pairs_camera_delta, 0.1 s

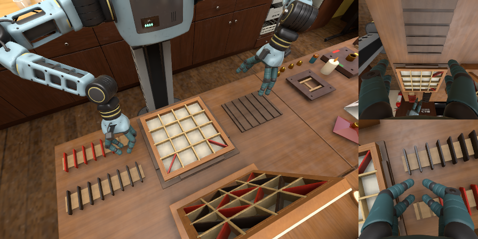R -193 98 600, 11 83 55, -98 18 -8, 15, tips 19 -15 131, 19 16 131, -19 15 131, -19 -15 131. L 277 -147 636, -26 64 73, 42 75 -51, 112, tips 19 66 131, 19 -66 131, -19 -66 131, -19 66 131. Base. Camera 622, -1 -56 -83

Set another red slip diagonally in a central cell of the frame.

R: position x=-57 y=-13 z=+15 rotation rx=-0.4 ry=-6.7 rz=-8.1 grip=+1 thumb thumb_x=+0 thumb_y=+0 thumb_z=+0 index index_x=+0 index_y=+0 index_z=+0 middle middle_x=+0 middle_y=+0 middle_z=-1 ring ring_x=+0 ring_y=+0 ring_z=+0 | L: position x=+0 y=+0 z=+0 rotation rx=+0.0 ry=+0.1 rz=-0.1 thumb thumb_x=+0 thumb_y=+0 thumb_z=+0 index index_x=+0 index_y=+0 index_z=+0 middle middle_x=+0 middle_y=+0 middle_z=+0 ring ring_x=+0 ring_y=+0 ring_z=+0 | base forward=+0 left=+0 turn_left=+0.0
